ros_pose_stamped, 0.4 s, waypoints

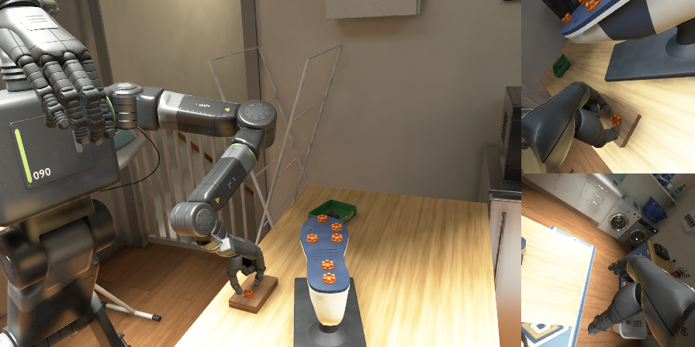R 441 -153 1359, 0 0 -100, 100 0 0, 96, tips 15 -12 123, 21 106 124, 4 106 125, -13 107 122, -28 104 102. L 361 211 887, 0 0 -100, -30 -95 0, 18, tips 15 -24 124, 15 -70 125, 7 -43 74, -10 -40 66, -21 -39 60. Base. Camera 949 -421 1480, -60 72 -35, 78 62 -6
right_pose: {position: {x: 0.4411, y: -0.1530, z: 1.3587}, orientation: {x: 0.707, y: 0.707, z: 0.000, w: 0.001}}
right_gripper: {position: 0.0960}
right_thumb: {thumb_x: 0.0150, thumb_y: -0.0121, thumb_z: 0.1231}
right_index: {index_x: 0.0211, index_y: 0.1057, index_z: 0.1242}
right_middle: {middle_x: 0.0040, middle_y: 0.1063, middle_z: 0.1253}
right_ring: {ring_x: -0.0125, ring_y: 0.1067, ring_z: 0.1216}
right_little: {little_x: -0.0281, little_y: 0.1044, little_z: 0.1022}
left_pose: {position: {x: 0.3608, y: 0.2110, z: 0.8869}, orientation: {x: 0.988, y: -0.154, z: 0.000, w: 0.001}}
left_gripper: {position: 0.0175}
left_thumb: {thumb_x: 0.0151, thumb_y: -0.0241, thumb_z: 0.1243}
left_index: {index_x: 0.0151, index_y: -0.0698, index_z: 0.1251}
left_middle: {middle_x: 0.0065, middle_y: -0.0435, middle_z: 0.0744}
left_ring: {ring_x: -0.0099, ring_y: -0.0404, ring_z: 0.0664}
left_little: {little_x: -0.0215, little_y: -0.0392, little_z: 0.0597}
base: {forward: 0.0000, left: 0.0000, turn_left: 0.000}

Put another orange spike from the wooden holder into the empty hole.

right_pose: {position: {x: 0.4408, y: -0.1528, z: 1.3587}, orientation: {x: 0.707, y: 0.707, z: -0.001, w: -0.001}}
right_thumb: {thumb_x: 0.0149, thumb_y: -0.0120, thumb_z: 0.1231}
left_pose: {position: {x: 0.3610, y: 0.2113, z: 0.8740}, orientation: {x: 0.988, y: -0.154, z: 0.001, w: 0.000}}
left_gripper: {position: 0.0126}
left_thumb: {thumb_x: 0.0152, thumb_y: -0.0293, thumb_z: 0.1238}
left_index: {index_x: 0.0152, index_y: -0.0657, index_z: 0.1246}
left_middle: {middle_x: 0.0065, middle_y: -0.0435, middle_z: 0.0735}
left_ring: {ring_x: -0.0099, ring_y: -0.0399, ring_z: 0.0657}
left_little: {little_x: -0.0214, little_y: -0.0392, little_z: 0.0596}
base: {forward: -0.0002, left: 0.0001, turn_left: 0.000}
